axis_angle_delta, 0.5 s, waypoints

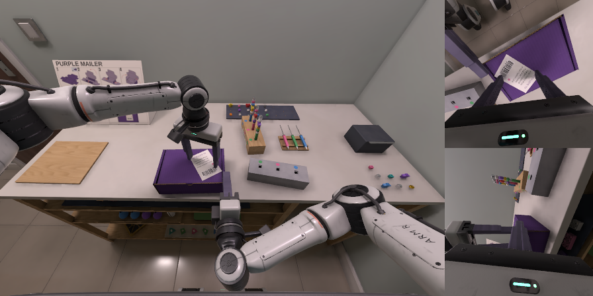R 432 -13 867, 98 3 -21, -21 1 -98, 0. L 491 69 881, 4 0 -100, 33 94 2, 89. Base. Head 0 48. Camera 147 0 1323, 67 0 -74, 0 -100 0

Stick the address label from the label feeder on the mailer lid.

right position: 0.0 -0.1 -1.0; rotation: -0.40 0.92 0.04 2.1; gripper: 0.0
left position: 0.1 -0.4 -0.1; rotation: -0.04 0.00 1.00 47.2
base: 0.0 0.0 0.0
head: -0.1 -0.1
